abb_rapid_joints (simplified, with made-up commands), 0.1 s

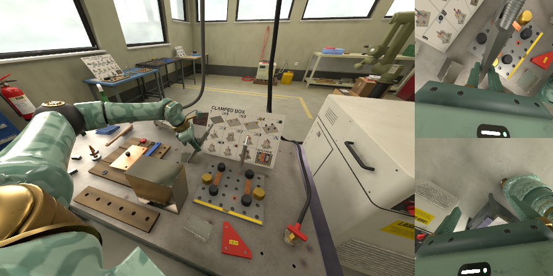R joints 49 120 -52 129 -101 84 -75, 267 -480 251, -1 0 -100, -91 42 1, 110. L joints 98 71 -100 99 -97 65 -45, 528 345 195, 29 -35 -89, -77 -64 0, 19. Torso joints 307. Base. Head 33 37. Camera 151 48 607, 67 44 -60, 55 -84 0
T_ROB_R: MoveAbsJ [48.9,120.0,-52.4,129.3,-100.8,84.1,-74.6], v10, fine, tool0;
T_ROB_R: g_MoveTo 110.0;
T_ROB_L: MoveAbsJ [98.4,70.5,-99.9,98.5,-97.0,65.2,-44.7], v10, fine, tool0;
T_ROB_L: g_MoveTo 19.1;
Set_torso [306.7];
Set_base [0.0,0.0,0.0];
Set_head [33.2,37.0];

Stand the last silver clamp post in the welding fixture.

T_ROB_R: MoveAbsJ [49.1,120.2,-52.5,129.4,-100.7,84.0,-74.7], v10, fine, tool0;
T_ROB_L: MoveAbsJ [91.3,67.3,-96.2,99.8,-87.2,54.9,-53.2], v400, fine, tool0;
T_ROB_L: g_MoveTo 8.9;
Set_base [-0.1,0.0,0.0];
